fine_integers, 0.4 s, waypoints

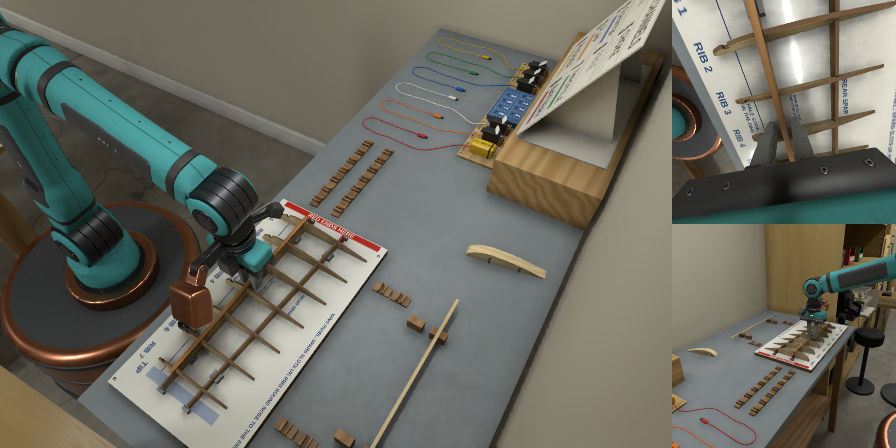R 639 -165 49, 1 2 -100, 95 -33 0, 20. Camera 953 -602 823, -19 60 -77, 97 26 -4
63875,-16465,4949,-25453,-18155,-273,1991

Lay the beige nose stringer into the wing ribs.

68127,-17984,9057,-25512,-18196,-216,1991
